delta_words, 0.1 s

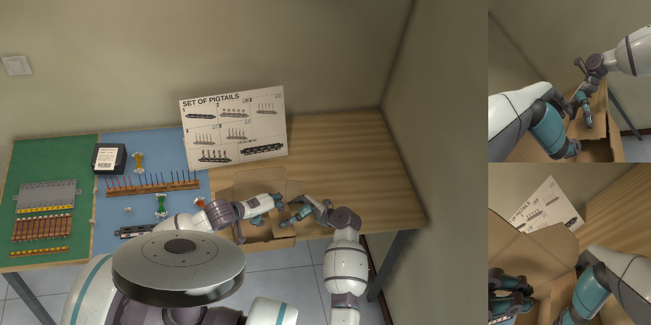R 165 1536 1009, -91 40 -7, 6 31 95, 117, tips 22 -9 152, 30 128 154, 6 131 154. L 110 1461 950, 32 91 27, -76 41 -51, 59, tips 21 -19 153, 29 -98 154, 6 -98 155. Base. Camera 2403, 1 78 63, 100 -1 0

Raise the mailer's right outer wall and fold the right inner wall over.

R down 1 tipaway 0 close 1t498501500i500502500m500499500 L right 31 up 2 away 22 tipaway 8 cw 12 tipright 7 open 1t500500500i500501500m500500500 B500500500
